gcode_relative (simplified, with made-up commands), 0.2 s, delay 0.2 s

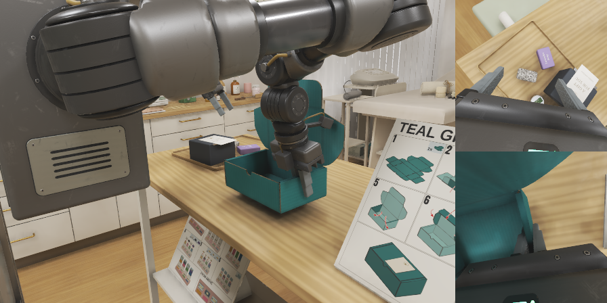R 511 -104 957, 28 0 -96, 0 -100 0, 9. L 697 498 1046, 34 -40 -85, -76 -65 0, 107. Base. Camera -37 -651 1271, 52 81 -28, 83 -55 -5

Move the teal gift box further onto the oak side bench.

T1 G91 G1 X16.8 Y-7.5 Z-2.6 A0.0 B0.0 C0.0 S0.0
T2 G91 G1 X1.3 Y-1.4 Z-13.5
